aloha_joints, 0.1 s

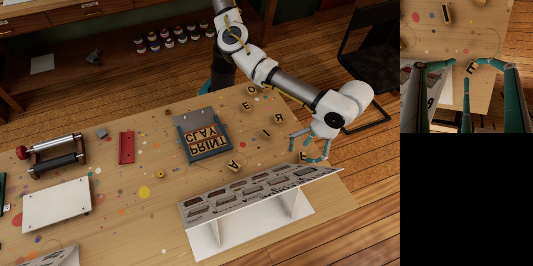R joints 64 47 -48 44 -122 98 142, 610 -515 57, -12 -5 -99, 88 45 -12, 59, tips 0 -36 200, 31 18 199, -31 18 199. Torso joints 430. Base. Camera 559 -1060 839, -32 44 -84, 83 55 -3
[1.125, 0.825, -0.832, 0.765, -2.132, 1.712, 2.482, 0.34, 0.000, -0.036, 0.200, 0.031, 0.018, 0.199, -0.031, 0.018, 0.199, 0.430, 0.000, 0.000, 0.000]

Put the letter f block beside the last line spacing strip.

[1.133, 0.814, -0.835, 0.749, -2.143, 1.704, 2.505, 0.34, 0.000, -0.036, 0.199, 0.031, 0.018, 0.199, -0.031, 0.018, 0.199, 0.430, 0.000, 0.000, 0.000]
